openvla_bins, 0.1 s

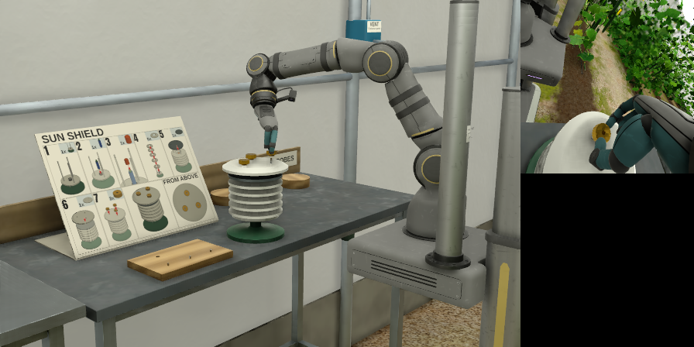R 24 -48 1610, -1 96 26, 7 26 -96, 11, tips 15 22 91, 15 54 92, 6 38 53. Base. Camera 1355, 0 -98 -22

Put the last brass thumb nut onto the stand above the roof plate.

127 128 128 133 128 128 0 128 128 128 128 128 128 128 128 128 128 128 128
